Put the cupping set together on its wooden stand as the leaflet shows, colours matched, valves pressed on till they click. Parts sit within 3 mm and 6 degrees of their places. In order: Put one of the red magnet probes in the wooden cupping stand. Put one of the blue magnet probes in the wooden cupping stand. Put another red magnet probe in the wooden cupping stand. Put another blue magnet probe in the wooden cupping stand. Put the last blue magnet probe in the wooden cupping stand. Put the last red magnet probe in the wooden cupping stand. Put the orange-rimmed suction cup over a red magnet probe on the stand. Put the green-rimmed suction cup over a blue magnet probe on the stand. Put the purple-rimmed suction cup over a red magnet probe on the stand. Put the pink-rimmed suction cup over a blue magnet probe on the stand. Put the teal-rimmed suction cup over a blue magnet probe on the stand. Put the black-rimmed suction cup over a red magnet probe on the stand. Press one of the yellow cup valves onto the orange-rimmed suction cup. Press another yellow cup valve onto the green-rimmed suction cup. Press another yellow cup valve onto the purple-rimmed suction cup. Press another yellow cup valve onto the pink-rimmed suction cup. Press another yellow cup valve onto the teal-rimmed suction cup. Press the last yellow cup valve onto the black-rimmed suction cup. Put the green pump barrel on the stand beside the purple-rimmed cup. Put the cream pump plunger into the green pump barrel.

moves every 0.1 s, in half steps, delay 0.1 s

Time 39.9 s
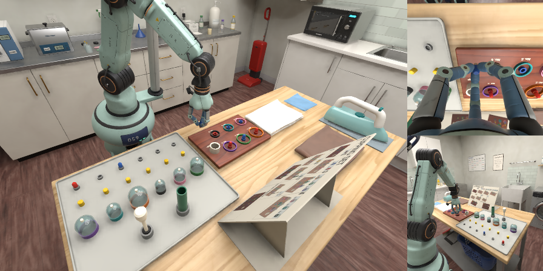C541 R508627417499600500599501513007t500490646i512507646m490506646e440513438

R594500549
R594502549
R594502549
R594502549
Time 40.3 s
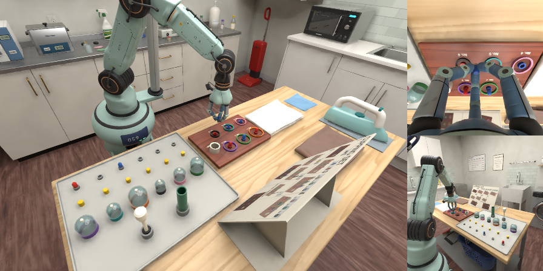C541 R529627427499600500599501513007t500490646i512507646m490506646e454519439

R594502547
R590508545
R581514543
R559522530
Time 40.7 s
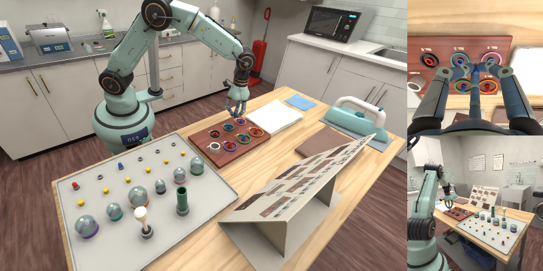C541 R549628437499600500599501512007t500490646i512507646m490506646e469529443

R535526517
R515516506
hold
R500500500
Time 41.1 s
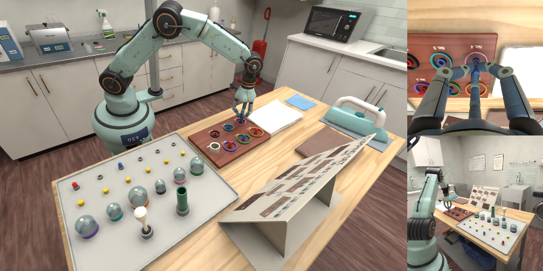C541 R556632441499600500599501512007t500490646i512507646m490506646e476535445

hold
R500502500
R500510498502500498500
R500518498
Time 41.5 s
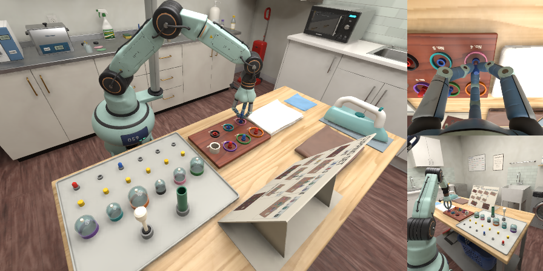C541 R556633441500600500599500513007t500490646i512507646m490506646e476535445

R502518498500500498500
R502516498
R500514500
R500512500
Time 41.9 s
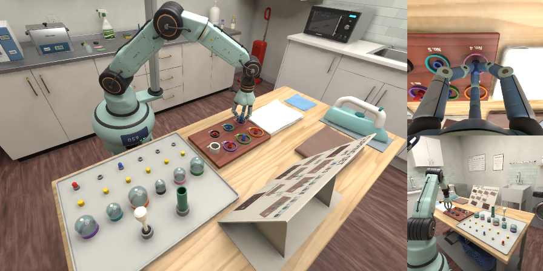C541 R556637440501600500599499512007t500490646i512507646m490506646e477536444

R500508500
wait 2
Rt500511494i484491490m516492490
Rt500504498i494497497m506497497
Rt500499500i501500500m499500500
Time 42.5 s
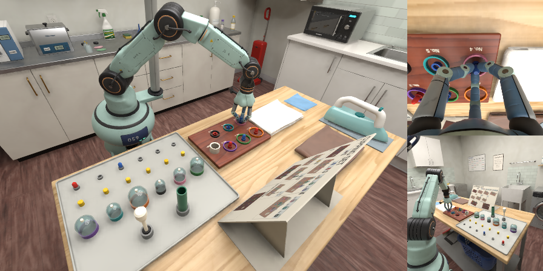C541 R556638440501600500599499512008t500489646i512507646m490506646e477537444

Rt500497500i503502500m497501500
Rt500495500i504502500m496502500
Rt500488500i510506500m490506500
Ri508504500
Ri505503500m494504500
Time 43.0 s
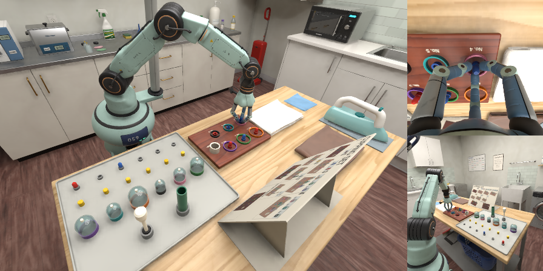C541 R556638440501600500599499512020t500483646i517510646m485508646e477537444

hold
hold
R500496500
R498478498
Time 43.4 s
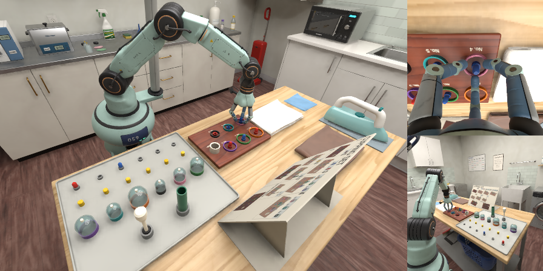C541 R556638440501600500599499512033t500475646i522512646m479512646e477537444

R491460495t500503500i497498500m502499500
R465454479t500503499i496497499m505497498
R434458461t500502500i498499500m502499500
R414470450t500504499i494497498m507496498
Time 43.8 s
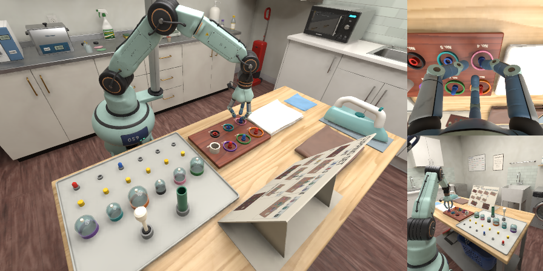C541 R551630437502600500599498513027t500478646i519511646m482511646e473532443

R407484445t500500501i500500501m499500501
R407496445t500504499i494496498m506496498
R407500443t500499501i502501501m497502501
R407500443
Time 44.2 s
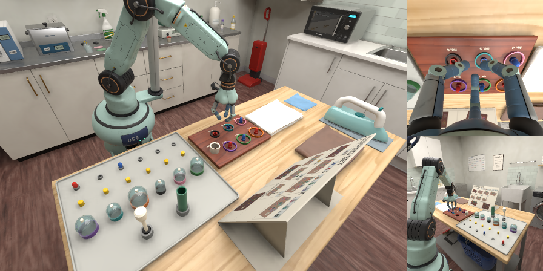C541 R530627425502600501599498513020t500481645i515509645m485508645e457521439

R405498443
R405500443i502501501m498501501
R405500443
R405500443
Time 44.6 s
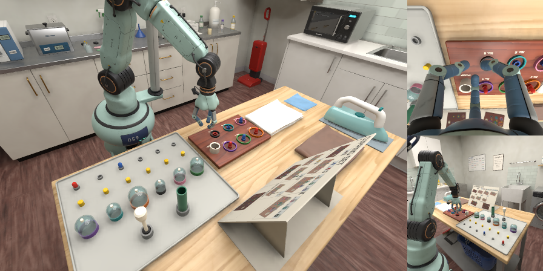C541 R510627413502600501599498513026t500479646i518510646m481511646e444515437

R405500443
R407500443
R405500443
R405500443
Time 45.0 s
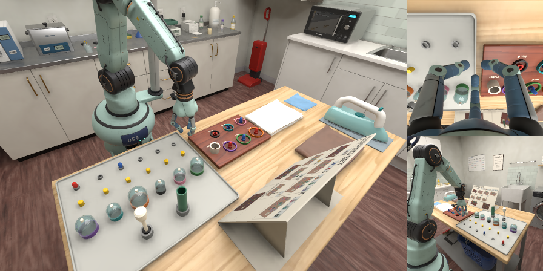C541 R489627401502600501599498513027t500479646i519510646m481511647e432511438

R407500443
R407500443
R407500443
R407500443
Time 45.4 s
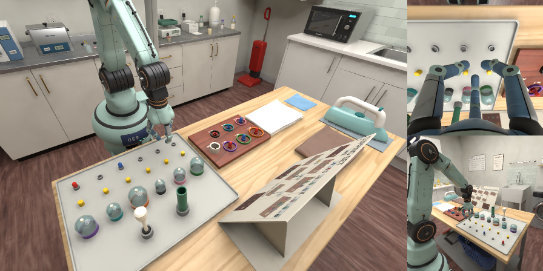C541 R468627389502600501599498513027t500479646i519510646m481511647e425509440

R404502441
R404504441
R406506441
R409514443
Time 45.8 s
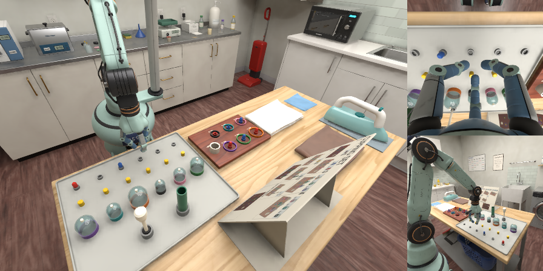C541 R447627377502600501599498513027t500479646i519510646m481511647e423508439

R420524449
R442532464
R468534478
R488522490
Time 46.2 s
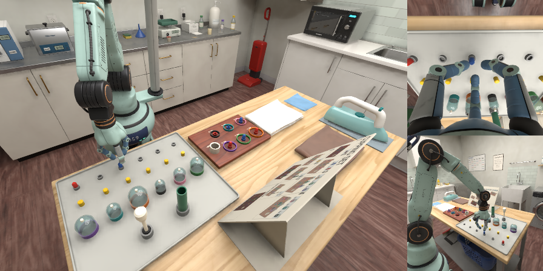C541 R432633368501600501599499512027t500479646i519510646m481511647e422510431

hold
hold
hold
R500514500
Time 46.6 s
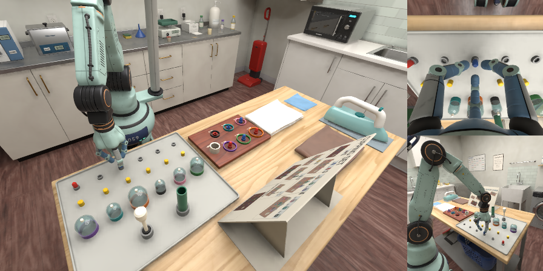C541 R431635367500600500599499513027t500479646i519510646m481511647e422511429

R500528500
R500530500
R500522500
hold
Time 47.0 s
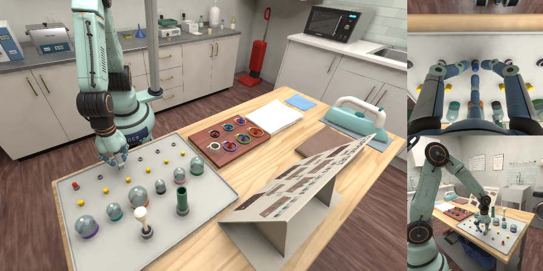C541 R431640367500600500599500513027t500479646i519510646m481511647e423513426

R500504500
hold
Rt500505500i496498500m504498500
hold
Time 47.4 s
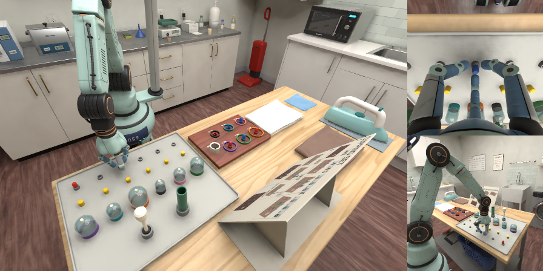C541 R431641367500600500599500513026t500479646i519510646m481511647e423513425

Rt500505500i496498500m505497500
Rt500505500i496498500m505497500
Rt500505500i496498500m505497500
Rt500505500i496498500m505497500
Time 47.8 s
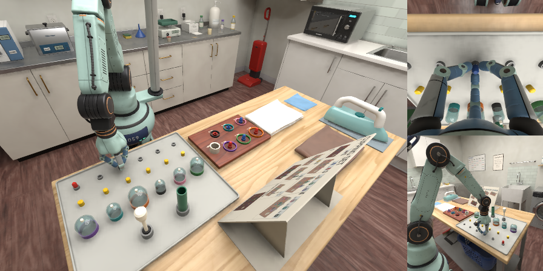C541 R431641367500600500599500513014t500486647i514508647m487508647e423513425

Rt500501500i496497500
Rt500505497i492496496m508495495
Rt500512493i485491490m516491489
R500500500t500517490i480489485m521488485
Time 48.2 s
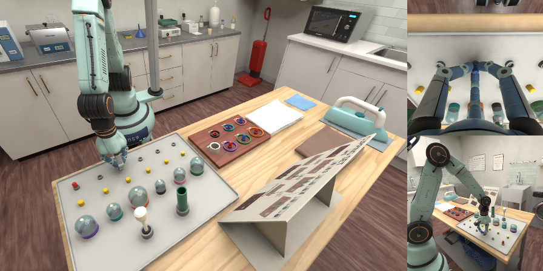C541 R431641367500600500599500513009t500488646i512506647m489506647e423513425

R500492500i480489486
R500478500
R511460506t500513493i483491490m517490489
R529446518t500510495i486493492m514492491
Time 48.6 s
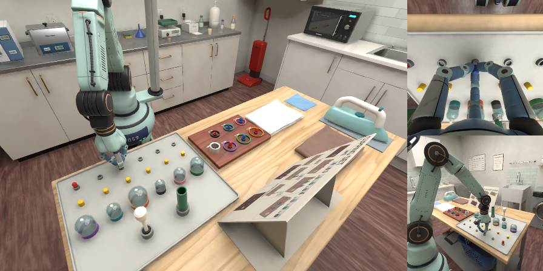C541 R431637367500600500599500512008t500489646i511506646m489506646e423512426

R553448531
R575460541t500511494i485492491m515492490
R586474550t500513493i483491490m518490489
R593484553t500515492i481490488m519489487
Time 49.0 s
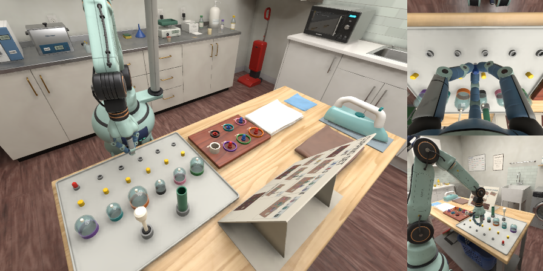C541 R444627374500600500599500512008t500489646i511506646m489506646e422509436

R595490555500500500500t500516491i480489486m520489486
R595496553
R595500555502500500500i480489487
R595502555
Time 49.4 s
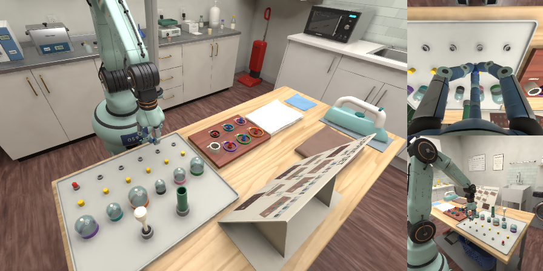C541 R465625386499600499599501512008t500489646i511506646m489506646e423508440

R595502553
R595500553
R593502553
R597502554
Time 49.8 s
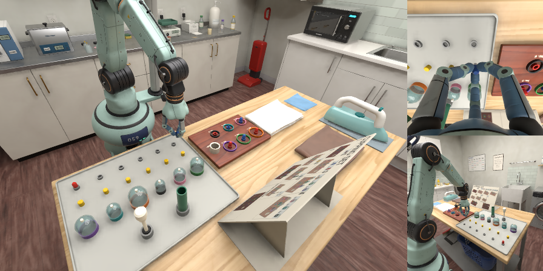C541 R485625397499600499599501512008t500489646i511506646m489506646e429510439

R597502554
R595502555
R595502555
R597500554
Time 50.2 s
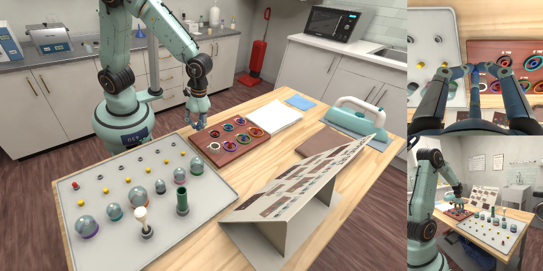C541 R506625409499600500599501512008t500489646i511506646m489506646e439513437

R595502553500500500500
R595504553
R593510553
R586516550
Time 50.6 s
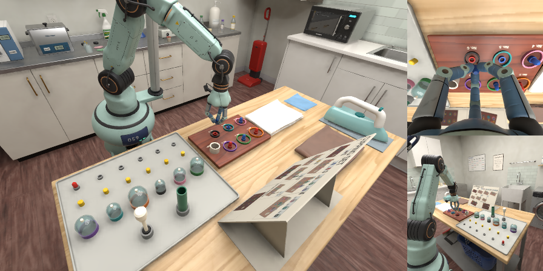C541 R529626422499600499599501512008t500489646i511506646m489506646e456520438

R571524540
R546530526
R524526513
Rt500513493i483491489m517490489
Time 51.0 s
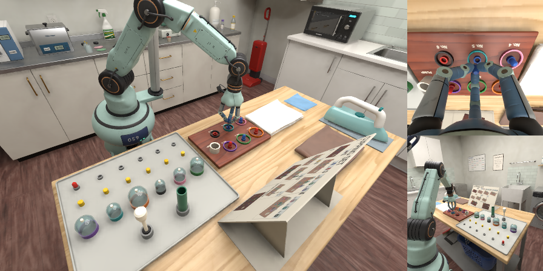C541 R539631428499600499599501512008t500489646i511506646m489506646e464526439

Rt500510495i486493492m514492492
hold
hold
R498512500502500498500
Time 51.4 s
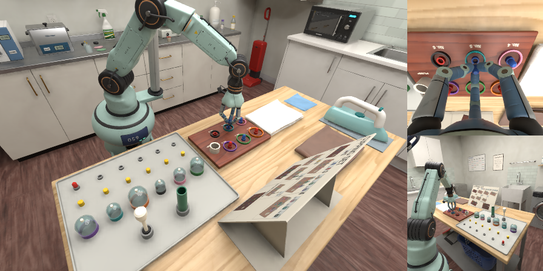C541 R540632428499600500599501512008t500489646i511506646m489506646e465527439

R496520501501500496500
R496520499
R498516500
R500516500
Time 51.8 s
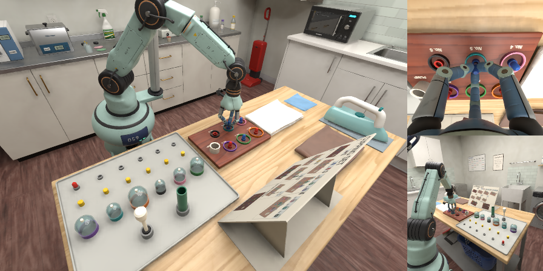C541 R539635428501600500599499512008t500489646i511506646m489506646e465527439

R500514500
hold
hold
hold
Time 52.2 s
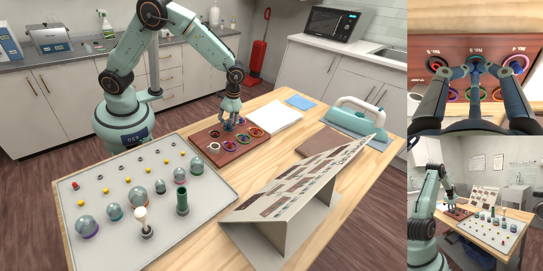C541 R539638428501600500599499512008t500489646i511506646m489506646e466528439

Rt500508496i489494494m511494494
Rt500503499i496498498m504498498
Rt500499500i501501500m499500500
Rt500497500i503501500m497501500
Rt500495500i504502500m496502500
Rt500488500i510506500m490506500
Ri508505500m492505500
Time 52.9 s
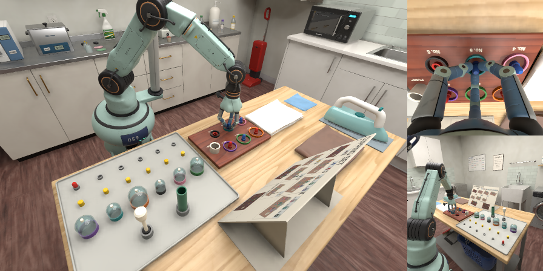C541 R539638428501600500599499512014t500486646i514508646m486507646e466528439

Rt500493500i505503500
hold
hold
R500498500
R500480500
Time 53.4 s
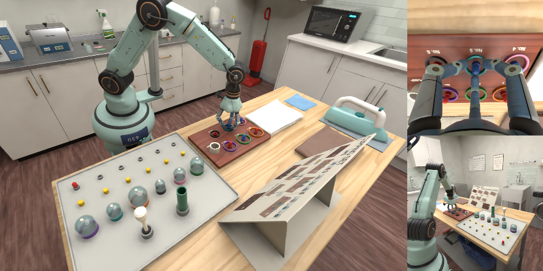C541 R539638428501600500599499512033t500475646i521512646m479512646e466528439

R493462497t500503500i498499500m503499500
R467456481t500504499i495497498m506497498
R440458462t500502500i498499500m502499500
R420470451t500505498i493496497m507496497
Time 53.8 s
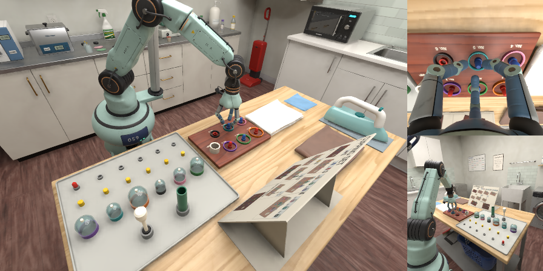C541 R536631426501600500599499512029t500478646i520511646m481511646e462524439

R411484446t500499501i502501501m499501501
R409494445t500505498i494497497m507496497
R409498443t500497501i503502501m497501501
R409500443500500502500t500499501i502501502
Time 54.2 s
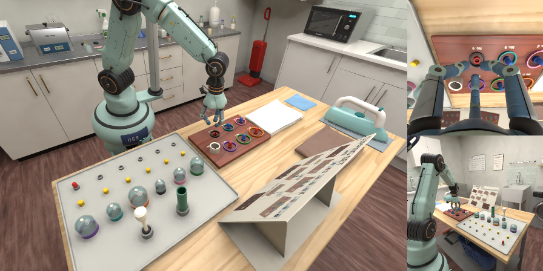C541 R518627415502600500599498512022t500480646i517509645m484509645e447516437

R411500444m495503502
R411500444t500499501
R409500445m499501501
R409500443
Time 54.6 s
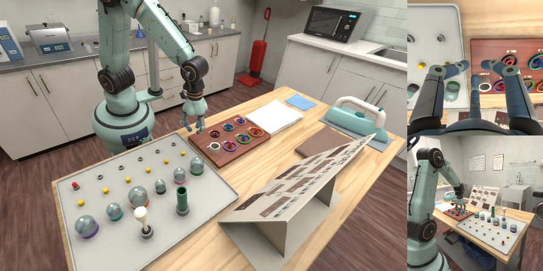C541 R498627403502600501599498512027t500479647i519511647m481511646e436512436

R409500443
R409500443
R411500444
R409500445
